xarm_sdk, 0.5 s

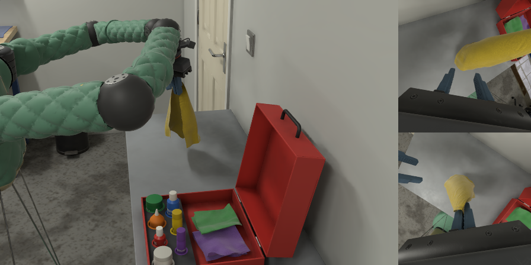R 699 10 293, 18 19 -97, 72 -70 0, 2. L 700 180 246, 22 -41 -89, -63 -75 19, 45. Base. Camera 532 -1376 831, 15 88 -45, 99 -17 1
right.set_servo_cartesian([698.7, 9.8, 292.9, -179.8, -14.8, 45.8])
right.set_gripper_position(13)
left.set_servo_cartesian([700.4, 180.4, 246.1, 168.0, -25.0, -34.9])
left.set_gripper_position(348)
base.move(0.0, 0.0, 0.0)

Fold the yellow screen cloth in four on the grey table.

right.set_servo_cartesian([691.7, 9.6, 317.6, -179.9, -8.8, 45.4])
right.set_gripper_position(3)
left.set_servo_cartesian([703.5, 201.9, 227.7, 176.3, -37.0, -54.0])
left.set_gripper_position(379)
base.move(0.0, -0.1, 0.0)
